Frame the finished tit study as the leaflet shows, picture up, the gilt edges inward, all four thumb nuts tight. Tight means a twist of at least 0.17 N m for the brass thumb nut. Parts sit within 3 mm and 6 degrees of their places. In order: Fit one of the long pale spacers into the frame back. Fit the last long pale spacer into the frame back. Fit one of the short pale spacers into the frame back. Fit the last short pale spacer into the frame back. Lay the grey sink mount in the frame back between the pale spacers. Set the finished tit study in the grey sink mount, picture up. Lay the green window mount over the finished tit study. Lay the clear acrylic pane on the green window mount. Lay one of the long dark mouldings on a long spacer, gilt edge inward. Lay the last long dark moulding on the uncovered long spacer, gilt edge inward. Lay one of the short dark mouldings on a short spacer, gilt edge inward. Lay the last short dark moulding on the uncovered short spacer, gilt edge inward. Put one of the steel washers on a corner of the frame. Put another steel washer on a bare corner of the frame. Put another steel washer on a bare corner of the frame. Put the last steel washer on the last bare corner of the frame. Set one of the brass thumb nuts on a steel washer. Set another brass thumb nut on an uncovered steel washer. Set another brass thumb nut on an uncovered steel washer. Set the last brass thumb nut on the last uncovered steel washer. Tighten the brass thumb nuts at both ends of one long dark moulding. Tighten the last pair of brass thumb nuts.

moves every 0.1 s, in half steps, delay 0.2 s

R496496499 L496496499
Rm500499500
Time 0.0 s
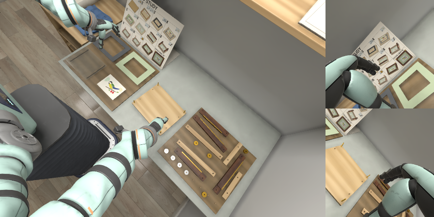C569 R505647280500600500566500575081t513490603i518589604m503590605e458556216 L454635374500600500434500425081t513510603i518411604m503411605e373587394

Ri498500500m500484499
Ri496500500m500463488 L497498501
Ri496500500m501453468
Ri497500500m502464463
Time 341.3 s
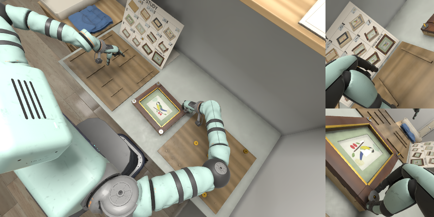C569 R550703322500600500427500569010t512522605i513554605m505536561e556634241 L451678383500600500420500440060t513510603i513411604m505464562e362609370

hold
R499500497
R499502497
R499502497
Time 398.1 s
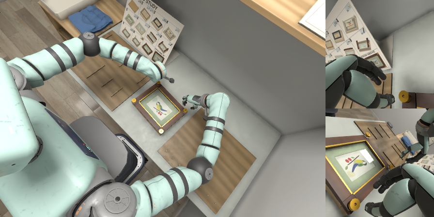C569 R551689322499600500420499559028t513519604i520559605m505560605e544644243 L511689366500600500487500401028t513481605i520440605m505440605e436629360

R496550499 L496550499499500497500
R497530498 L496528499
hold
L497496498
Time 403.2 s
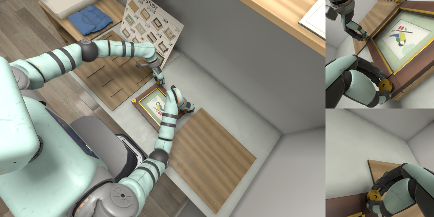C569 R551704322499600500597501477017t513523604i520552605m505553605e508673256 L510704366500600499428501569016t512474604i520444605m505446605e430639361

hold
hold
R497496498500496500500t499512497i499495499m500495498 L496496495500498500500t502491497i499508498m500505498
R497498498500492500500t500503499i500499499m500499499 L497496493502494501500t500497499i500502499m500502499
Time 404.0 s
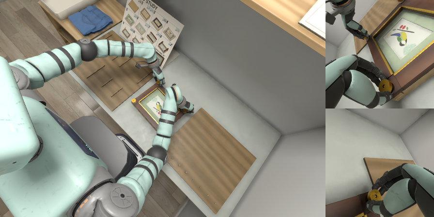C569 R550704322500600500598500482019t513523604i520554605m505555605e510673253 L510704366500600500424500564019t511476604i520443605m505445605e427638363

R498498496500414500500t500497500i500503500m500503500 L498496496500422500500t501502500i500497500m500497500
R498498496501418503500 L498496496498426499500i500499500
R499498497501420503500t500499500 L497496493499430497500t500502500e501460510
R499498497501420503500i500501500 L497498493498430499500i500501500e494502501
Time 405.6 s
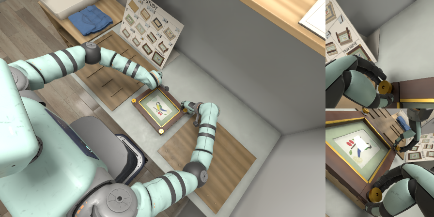C569 R551705322501600500421500561028t513519604i520559605m506559605e540648247 L511704366501600500478500402027t513480604i520441605m505441605e434638358

R496492499500466500500m500495500 L497496498500486500500t500496500i500505500m500505500
R498494496498486499500t499504500i500494500m500495500 Lt500496500i500505500m500505500
Rt500502499i500498499m500499499 Lt500499500i500501500m500501500
Rt500507498i499496498m500497498 Lt501493498i499504498m500503498
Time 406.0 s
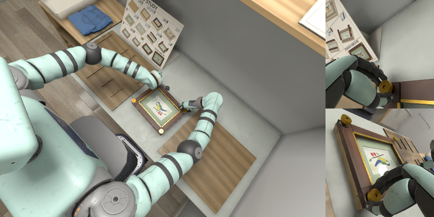C569 R550704322500600501403500524020t513522605i520554606m506555606e536643260 L510704366500600500485500401020t513477604i520445606m505446606e435638357

Rt501512496i499494497m499494497 Lt501487496i499507497m500506497
Rt501514496i499492498m499493497 Lt501485495i499509497m500507496
R497494498 Lm499507498
R497492498
R495492497m500493498 L499494497i498509498
R495492497 Lt502486496
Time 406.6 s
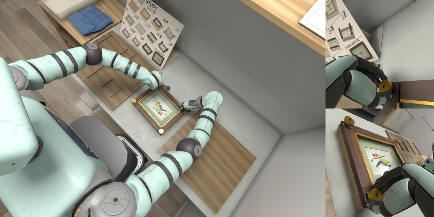C569 R550704322500600500403500524017t513524604i521553605m505554605e536643260 L510704366500600500485500401016t513475604i521445605m505447605e435639357

Rt501514496
Rt501513497
Rt501514495i498492497m500493497
R497492498500520500500 L498496499500520500500
R497492498500558500500 L498496499500560500500
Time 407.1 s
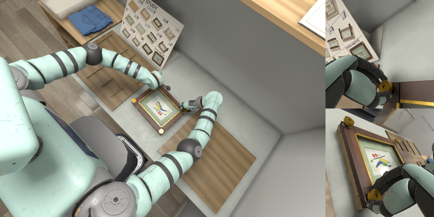C569 R550704322500600500403500524017t513524604i521553605m505554605e536643259 L510704366500600500485500401016t512475604i520445605m504447605e435638357

R498494496500584500500 L498496499500588500500e448480542
R498492496503590499500 L497496498501594498500
R498492499503592499500 L496496499498596499500
R498494499502592501500 L496498499498598499500e467468528
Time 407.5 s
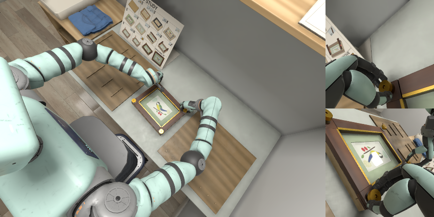C569 R550704322501600499423501564017t513524604i520553605m505554605e542650241 L511704366500600500441500419016t513475604i520445605m504447605e426635365

R498492499502586501500 L497498498498590499500
R498492499503574499500 L495496497498578499500
R498492499503566499500e494514477 L495496497498570499500e512462503
R497492498500564500500 L497496501500566500500
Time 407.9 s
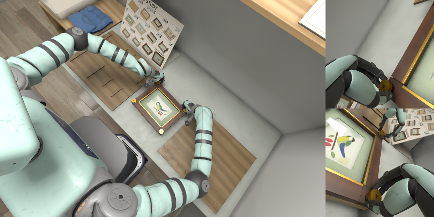C569 R550704322500600499479501598017t513524604i520553605m505554605e544652228 L510704366499600500403499475016t513475604i520445606m504447605e421628369

R497494498500566500500 L497496501500566500500e498548489
R498494499501566498500 L497496498500568500500
R497492501501574498500 L496498499498578499500
R497494501500586500500 L496498499498588499500t500487496i499510497
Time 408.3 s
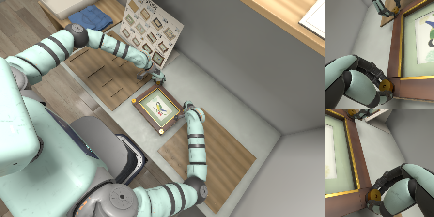C569 R550704322500600500533500594017t513524604i520553605m505554605e541657226 L511704366499600500405499531016t514475604i520445606m504447605e422633367

R498494499500592500500 L495496497499562497500
R497494498498592499500 L496496495501524498500
R497492498499592497500
R496492499499592497500
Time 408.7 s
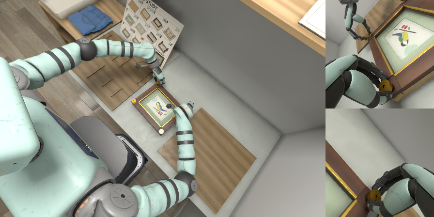C569 R550704322499600500585501553017t513524604i520553605m505554605e531666234 L511704366500600499427501569016t512475604i520445605m504447605e429638361

R497494501498592499500
R498494499498590499500
R495494497498560499500e454494563
R495494497498524499500
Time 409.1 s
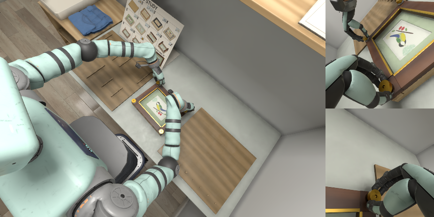C569 R551704322499600501600501495017t513523604i520552605m505553605e514672251 L510704366500600500427501569016t512475604i520445605m504447605e429638361

R497494498498504499500
hold
L497496498500502500500
Rt501509498i499496499m500496499 L497496498500500500500t501492498i499506499m501503499
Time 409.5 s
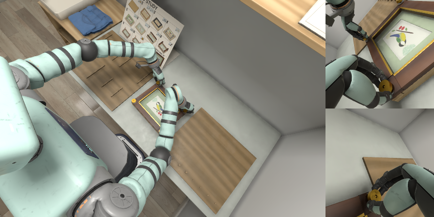C569 R551704322500600500597500476017t513523604i520552605m505554605e512671254 L511704366500600500427500569016t512475604i520445605m504447605e429638361

R495492497500498500500t500501500i500499500m500499500 L496496495t500499500i500501500m500501500
R495492497500492500500t500499500i500501500m500501500 L496496495502492501500t500501500i500499500m500499500
R495494497500486500500t500498500i500501500m500501500 L498496496502486501500t500501500i500498500m499499500
R497494498500468500500t500498499i500501499m500501499 L497496498500470500500t500502500i500497500m500498500
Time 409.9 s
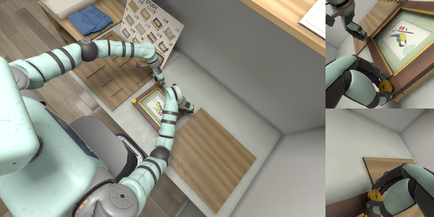C569 R550704322500600500598500479020t513523604i520554605m505555606e512672253 L511704365500600500426500567019t512477604i520444606m505446606e429638362

R499496497500436500500t500497500i500502499m500502499 L497496498500442500500t501502500i500497500m500497500
R499498497499414502500t500498500e582480422 L498496499500426500500t501503500m500497500
R498498496499410502500 L499496497501424498500t500501500
R501498496501414503500 L498496496501428498500i500499500
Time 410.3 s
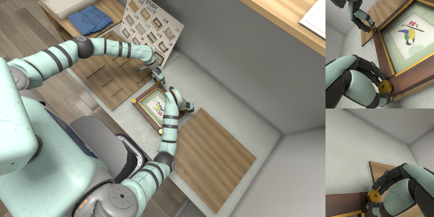C569 R550704322501600500599499513024t513520603i520556605m505557605e523670242 L510704366499600500409499541023t512479604i520442606m504443606e422634367

R499498497501414503500 L496496495498430499500m500499500e501476506
R498496499502414501500 L499498494498428499500t500501500m501499500
R498496499501410503500i500501500m500501500 L498496499500422500500
R499496497501404503500t500500501i500501501 L497496501501416498500t501501500
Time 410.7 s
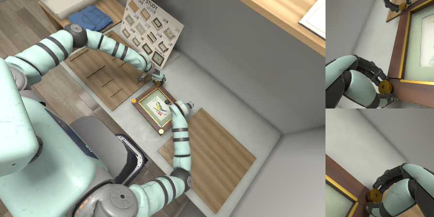C569 R550704322501600499570500571025t513520604i520557605m505558605e536662229 L510704365499600500401499488026t512479604i520441606m504442606e421629369

R501494498501402503500 L500496500501412498500
R504496498501400503500 L500496500502412501500
R504496498501402503500i500501500 L500498500502414501500
R502494501502402504500 L498498499502416501500e555520460
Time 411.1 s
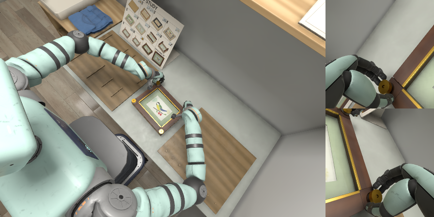C569 R550704321501600498496502600027t513520604i520558606m505559605e544651227 L510704365500600499433499426027t513480604i520440606m505441606e425636365

R499494502502400504500 L496498499502440501500
R497494501502400501500 L496496499502474501500
R496494502500400500500
R496494502500400500500t500502500i500499500 L496496499502498501500t500499500i500503499m500502499
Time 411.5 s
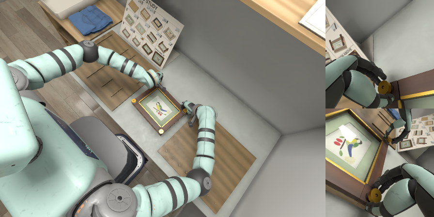C569 R551704321501600500429500571027t513520605i520559605m505559605e543648240 L511704365501600500470500405027t513480604i520440606m505441606e432638359

R494494501499424502500t500506500i500495500m500496500 L497498501502494501500t500495500i500507499m500506499
R494494498497458501500 L497498501500488500500i500506500m500505500
R495494497498482499500t500505500i500494500m500496500 L497496498500488500500t500496500m500504500
Rt500499500i500495500m500496501 Lt500499500i499500500m501500500
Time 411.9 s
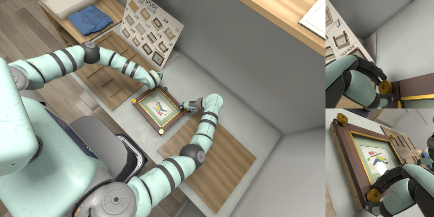C569 R550704322499600501403499525022t513522605i520557605m505557605e537642259 L511704365500600500473500404021t513478604i520445605m505445605e434639358

Ri500499499m500496500 Lt500494498i499503499m500503498
Rt500507498i499497499m500499499 Lt501488496i499506498m500507497
Rt501515496i499495498m500497498 Lt501485495i499508497m499509496
R499498497500526500500t501518495i499493498m500495497 L498496499500528500500t501486496
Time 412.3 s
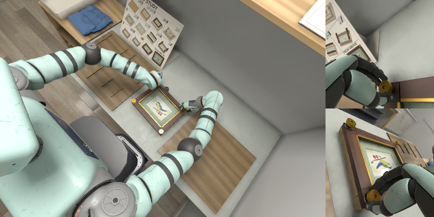C569 R550704322500600500402500521020t513521605i521554605m505554606e537642260 L510704365500600500477500403019t513476604i520445605m506445605e434639358

R498498499500566500500 L498496499500566500500i498508498m499509497
R497496498500588500500m500494498 L496496499500586500500t501486496e449478541
R497496498500594500500t502516495i498492498m500493498 L496496499498592499500i499507498
R497498498501594498500m500493497 L497496501498594499500t500486496
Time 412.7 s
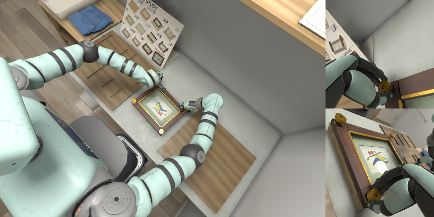C569 R550704322500600499418501558017t512525604i521553605m505555605e542647246 L510704365500600501441500419017t514475604i520446605m505446605e427637363

R498498499503594499500 L496498499498594499500
R498496499502586501500t503516495m499492497 L497498498498586499500
R498496499502576501500 L497496498498576499500e511456509
R498498499503570499500 L497496501498570499500
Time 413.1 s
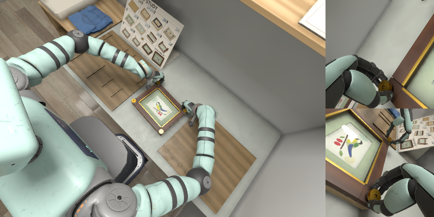C569 R550704322500600499473502596017t512525604i521553605m505555605e545648229 L510704365499600500403499475016t514475604i520446605m504446605e421630369

R497496498503570499500 L499496502500568500500t499487496i499508498
R497496498502570501500 L499496502500570500500
R497498501500576500500 L497496501498576499500
R497498501498584499500e465548525 L497496501498584499500
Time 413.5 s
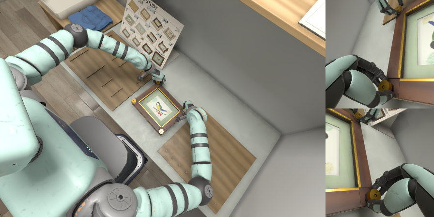C569 R550704321500600500519500598016t512526604i521554606m504555605e544651226 L510704365499600501402499520016t514475604i520446605m505446605e422631368

R498498499500590500500 L497496498498572499500
R498498499500594500500 L498496496498538499500
R498496499499594497500
R498496499497594498500 L497496498500502500500
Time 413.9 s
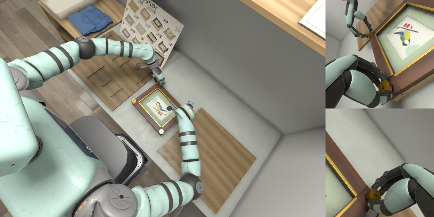C569 R550704322499600500574501567016t513525604i521554606m504554605e536662232 L510704365500600500426500568016t514475604i520447605m505446605e429638362

R498496499498594499500
R498496499498594499500
R497498498497576498500e438506576
R497498498497538498500t503517494i498492497m501495497 Lt498486496
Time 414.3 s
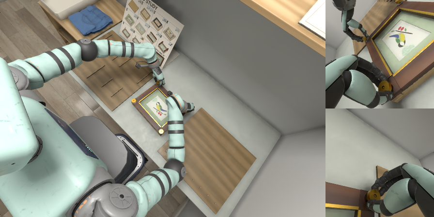C569 R550704322499600501600501493016t512524605i521553605m504553605e520670248 L510704365500600500428500569016t513475604i520447605m505446605e430638361

Rt503515495i498493497m501496498
Rt503512497i498494498m501497499
Rm500496499
Rt501507498i499496499m500498499 L498496499t499492498i499504499m500505498
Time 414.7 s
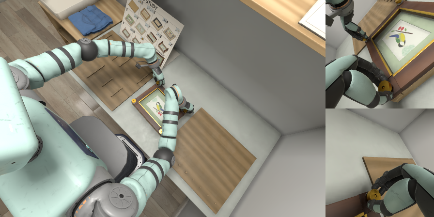C569 R550704322500600500597500477017t513525604i521554605m505554605e516670253 L510704365500600500428500569016t513476604i520447605m505446605e430638361

R497498498500498500500t499501500i500499500m500499500 L498496499500498500500t500499500i500501500m500501500
R498498499500492500500t499499500i500501500m500501500 L498496499500492500500t500501500i500499500m500499500
R498498499500486500500t499498500i500501500m500501500 L498498499500486500500t500501500i500498500m500499500
R498498499500468500500t500498500i500502500m500502500 L498498499502470501500t500502500i500498500m500498500
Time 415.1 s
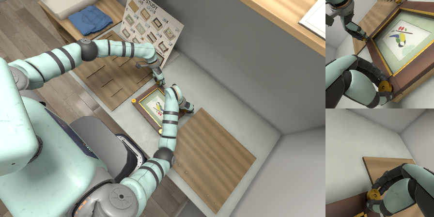C569 R550704322500600500598500479019t513523605i521555606m505555605e517670253 L510704365500600500426500567019t513477605i521446605m505445606e429638362

R499496497500438500500t500498500i500502500m500502500 L498496499502440501500t500502500i500497500m500497500
R498496496499418502500t500498500i500503500m500503500 L498496499501422498500t500503500i500497500m500497500
R498498496499418502500t500498500m500501500e570464434 L498496496501426498500
R499498497501426503500 L498496496498432499500i500498500
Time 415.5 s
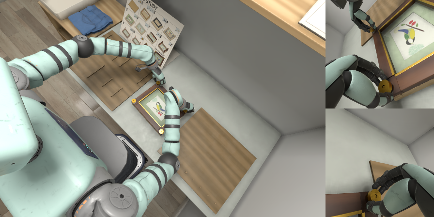C569 R550704322501600499599499512023t513521605i521557606m505558605e526668242 L510704366499600501408498540023t513479605i521443606m505442606e422633367

R501496498501426503500 L497496493498432499500e501480506
R499496497502422501500 L499498494498428499500i499500500e487528498
R498496499502418501500i499500500m500501500 L500496500500422500500m501500500
R498496499501410503500 L499494502503416499500
